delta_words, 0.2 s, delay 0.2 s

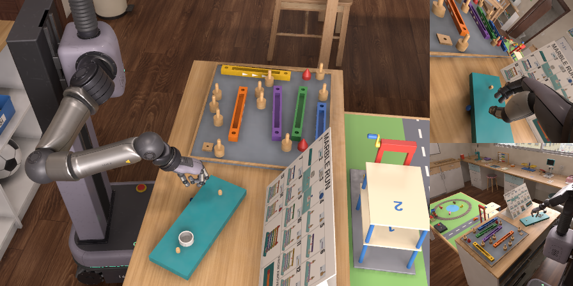R -96 1038 877, 1 100 -1, 98 0 18, 17, tips 13 25 105, 20 54 105, 5 54 105, -9 34 56. Base. Camera 1961, -2 71 70, 100 3 0

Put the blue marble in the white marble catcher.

R left 8 down 16 away 7 tipnear 4 ccw 27 tipright 3 open 7t500496500i501503500m501503500 B500500500
